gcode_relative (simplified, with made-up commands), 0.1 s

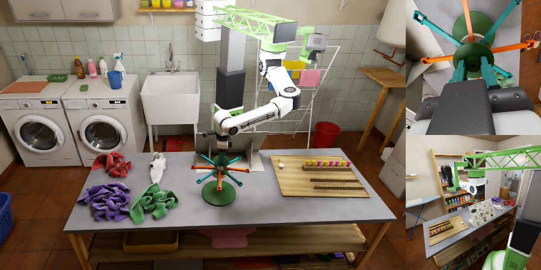R 611 -470 252, 0 1 -100, 86 -50 0, 31. Base. Camera 1476 -1005 1074, -74 37 -56, 44 90 0

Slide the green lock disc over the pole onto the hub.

G91 G1 X0.4 Y-1.3 Z0.0 A0.0 B0.0 C0.0 S18.9
